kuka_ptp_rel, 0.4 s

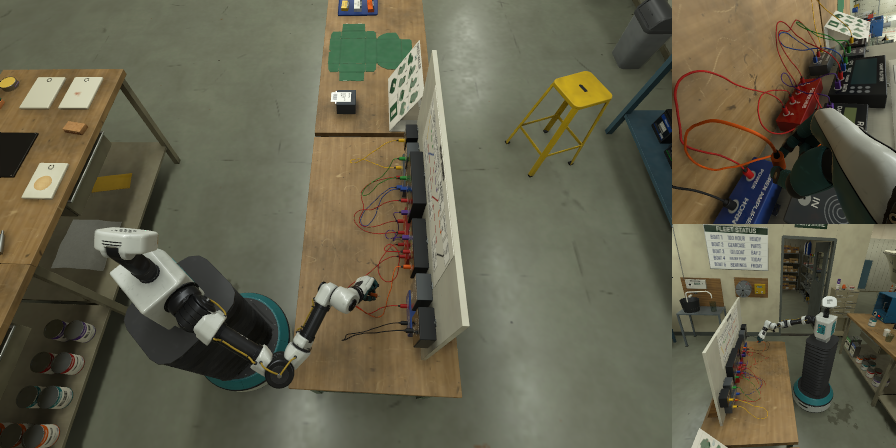R joints 17 65 103 56 -67 -40, 511 -538 202, 28 -52 -81, 77 62 -14, 4, tips 15 33 124, 16 59 125, 7 45 63, -10 43 56, -22 42 51. Torso joints 324. Base. Camera 159 -759 1562, 31 35 -88, 68 -73 -5

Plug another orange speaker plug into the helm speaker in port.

PTP_REL {A1 -1.53, A2 2.21, A3 4.86, A4 2.27, A5 -4.19, A6 4.29}
GRIP(0.0)
